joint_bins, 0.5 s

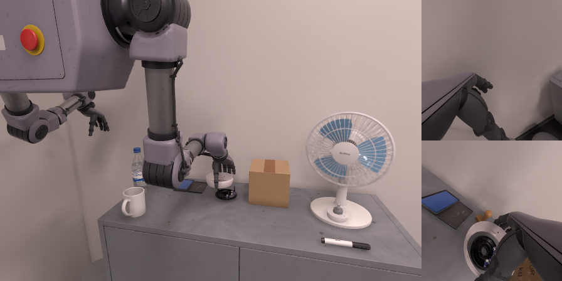R joints 2 -6 91 -6 -56 0, 499 -233 95, 0 0 -100, 100 -1 0, 96, tips 14 -11 122, 27 111 121, 5 105 126, -16 103 122, -39 100 104. L joints 23 24 89 24 -75 0, 593 425 264, 0 0 -100, -100 0 0, 96, tips 15 12 123, 26 -105 124, 5 -106 125, -16 -106 122, -40 -102 103. Torso joints 722. Base. Camera -423 -442 516, 94 25 -25, 25 -97 -2

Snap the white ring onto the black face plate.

142 139 103 139 138 127 238 128 128 128 128 128 128 127 127 128 128 128 128 128 128 128 128 128 128 128 128 128 255 128 128 128 128 128 128 128 128 128 128 128 128 128 128 128 128 128 128 128
